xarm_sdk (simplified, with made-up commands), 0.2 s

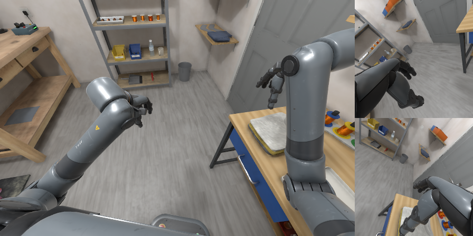R 556 -249 1093, 0 0 -100, 100 0 0, 96, tips 17 -13 122, 29 106 123, 6 107 125, -18 107 121. L 465 202 991, 0 0 -100, -100 9 0, 59, tips 17 -9 123, 27 -85 125, 6 -85 124, -13 -40 67. Base. Head 9 49. Camera 126 13 1401, 65 10 -75, 15 -99 0
right.set_servo_cartesian([556.3, -248.9, 1093.1, -180.0, 0.1, 90.0])
right.set_gripper_position(850)
right.move_thumb(16.8, -12.7, 121.9)
right.move_index(29.1, 106.0, 123.5)
right.move_middle(5.6, 107.0, 124.6)
right.move_ring(-18.0, 106.8, 121.1)
left.set_servo_cartesian([465.3, 201.9, 991.4, -180.0, -0.1, -95.1])
left.set_gripper_position(524)
left.move_thumb(16.8, -9.2, 123.2)
left.move_index(27.0, -84.8, 124.5)
left.move_middle(5.6, -85.0, 124.2)
left.move_ring(-13.1, -40.1, 66.6)
base.move(0.0, 0.0, 0.0)
head.move(8.6, 48.7)

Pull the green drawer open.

right.set_servo_cartesian([557.1, -249.8, 1092.4, -180.0, 0.0, 90.0])
left.set_servo_cartesian([466.1, 201.1, 991.2, -180.1, 0.0, -95.1])
left.set_gripper_position(528)
left.move_thumb(16.9, -8.9, 123.2)
left.move_index(26.9, -85.0, 124.5)
left.move_middle(5.6, -85.2, 124.2)
left.move_ring(-13.2, -40.1, 66.7)
base.move(-20.5, -1.0, 5.9)
head.move(8.7, 48.7)
